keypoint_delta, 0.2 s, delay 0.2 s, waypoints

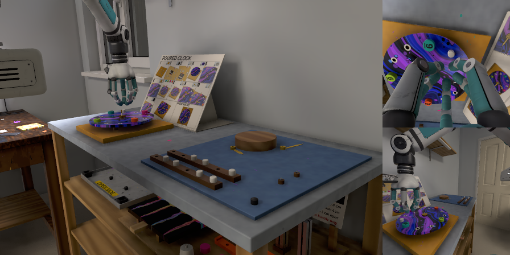R -275 195 1255, 0 100 0, 99 0 -15, 25, tips 0 -20 147, 20 -6 146, 12 17 147, -11 16 147, -19 -6 147. Base. Camera 295, -1 24 97, 100 4 0

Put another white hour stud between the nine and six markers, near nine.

R540500400495500496505500504t500500500i499501500m500500500r500500501l500500500 B501500500
